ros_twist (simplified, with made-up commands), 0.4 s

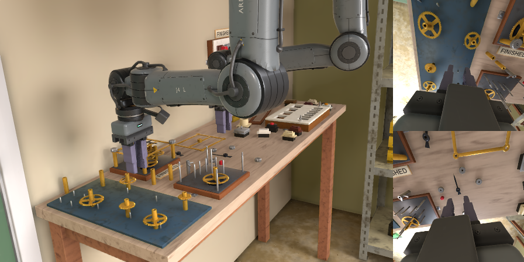R 359 -188 89, 0 0 -100, 1 -100 0, 26. L 395 182 91, 0 -1 -100, 0 -100 1, 26. Base. Camera -260 836 455, 55 -78 -30, -82 -56 -6

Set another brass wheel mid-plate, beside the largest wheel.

right_twist: {linear: {x: 0.000, y: 0.000, z: 0.000}, angular: {x: 0.00, y: 0.00, z: 0.00}}
right_gripper: {position: 0.026}
left_twist: {linear: {x: 0.145, y: 0.163, z: -0.028}, angular: {x: 0.00, y: 0.00, z: 0.00}}
left_gripper: {position: 0.026}
cmd_vel: {linear: {x: 0.000, y: 0.000}, angular: {z: 0.000}}
